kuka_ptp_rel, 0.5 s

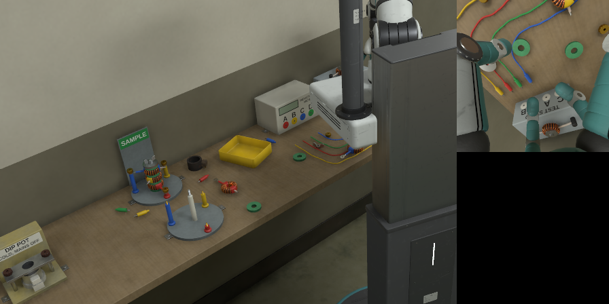R joints 24 46 98 0 37 -51, 565 -221 186, -1 0 -100, 89 46 -1, 71, tips 0 -52 146, 113 -37 129, 23 32 142, -23 32 142, -113 -37 129. Torso joints 877. Base. Camera -1180 730 1078, 84 -16 -51, -27 -95 -14

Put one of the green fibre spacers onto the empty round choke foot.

PTP_REL {A1 1.66, A2 12.64, A3 -9.69, A4 -0.14, A5 -3.00, A6 22.64}
GRIP(59.3)
SET_thumb({thumb_x 0.0, thumb_y 6.5, thumb_z -1.3})
SET_middle({middle_x -0.6, middle_y -0.5, middle_z -0.9})
SET_ring({ring_x 0.6, ring_y -0.5, ring_z -0.9})
